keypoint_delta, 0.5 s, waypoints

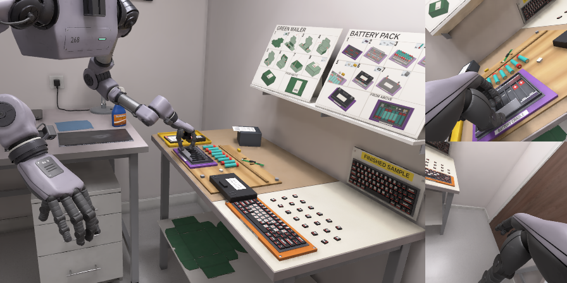R -253 378 592, 0 100 0, 92 0 -38, 96, tips 15 -12 123, 26 105 124, 5 106 125, -16 106 122, -40 102 103. L -84 531 1484, 7 100 3, -91 7 -41, 20, tips 15 -29 125, 22 -65 125, 5 -64 125, -11 -40 66, -27 -38 59. Base. Camera 593, 2 32 95, 100 -6 0

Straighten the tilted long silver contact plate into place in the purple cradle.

R500500500 L499513498511498504491500495t500490498i500506499m500505498r500500499l500500500 B500500500
